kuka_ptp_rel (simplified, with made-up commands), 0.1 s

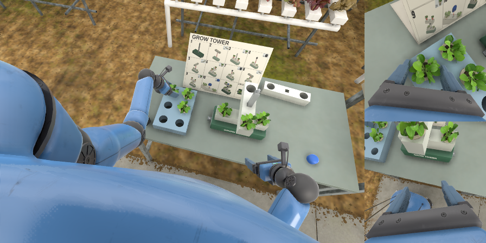R joints 13 -28 140 21 -86 142, 350 -196 204, 47 26 -85, 48 -88 0, 80. L joints 18 21 62 31 -66 115, 630 287 67, 44 -35 -83, -62 -78 0, 75. Torso joints 706. Base. Camera 88 22 891, 41 16 -90, 36 -93 0

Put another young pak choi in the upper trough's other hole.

L: PTP_REL {A1 0.00, A2 0.08, A3 -0.25, A4 0.04, A5 0.14, A6 -0.09}
L: GRIP(72.4)
